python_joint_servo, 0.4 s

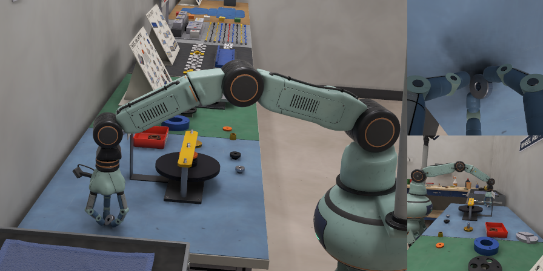R joints -13 61 50 -2 62 152, 653 149 880, 1 0 -100, -75 -66 0, 24, tips 0 -15 143, 20 8 145, -20 9 145. Torso joints 301. Base. Camera 350 1487 1648, 5 -93 -36, -100 -7 6
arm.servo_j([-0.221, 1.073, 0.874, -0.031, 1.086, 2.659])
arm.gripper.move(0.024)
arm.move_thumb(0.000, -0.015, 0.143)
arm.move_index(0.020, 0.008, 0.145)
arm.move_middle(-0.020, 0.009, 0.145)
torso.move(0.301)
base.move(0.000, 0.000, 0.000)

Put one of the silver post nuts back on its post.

arm.gripper.move(0.009)
arm.move_index(0.011, 0.007, 0.142)
arm.move_middle(-0.010, 0.007, 0.141)
